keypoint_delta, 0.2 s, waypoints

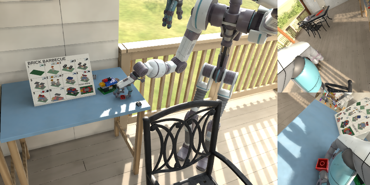R -54 1022 1449, -6 100 -6, -98 -7 -21, 16, tips 25 33 133, 26 82 135, 9 56 79. L 179 326 1098, 0 100 0, 54 0 84, 119, tips 21 14 152, 30 -130 154, 6 -130 154. Base. Camera 1803, 4 56 83, 100 -7 0

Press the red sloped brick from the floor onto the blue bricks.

R500500500504500501496499499t500498500i500501500m500500500 L500500500i500500500m500500500 B500500500
